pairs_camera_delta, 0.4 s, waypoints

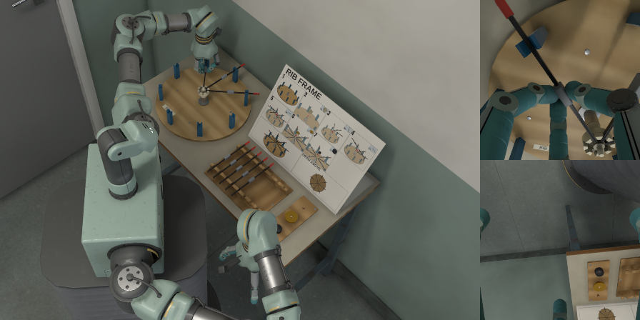R 29 285 1458, -4 56 83, -9 -83 55, 142, tips 0 -82 147, 71 41 147, -71 41 147. L -130 -332 2038, -4 56 83, 100 6 1, 6, tips 0 14 146, 7 -6 144, -7 -6 144. Base. Camera 1592, 4 -56 -83

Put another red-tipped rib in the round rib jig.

R: position x=+0 y=+0 z=+0 rotation rx=+0.1 ry=+0.0 rz=+0.0 | L: position x=+0 y=+0 z=+0 grip=+37 thumb thumb_x=+0 thumb_y=+15 thumb_z=+1 index index_x=+19 index_y=-8 index_z=+3 middle middle_x=-19 middle_y=-8 middle_z=+3 | base forward=+0 left=+0 turn_left=+0.0
